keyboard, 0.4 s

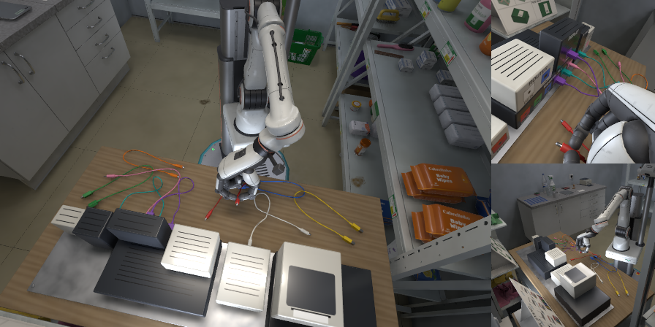R 14 697 342, 9 95 -29, -99 12 8, 0, tips 25 53 154, 26 77 157, 9 64 89, -14 61 79, -32 60 72. Base. Camera 810, 5 82 57, 100 -5 0

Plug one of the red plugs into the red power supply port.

> d13 f69 s34 i1 e2 l4
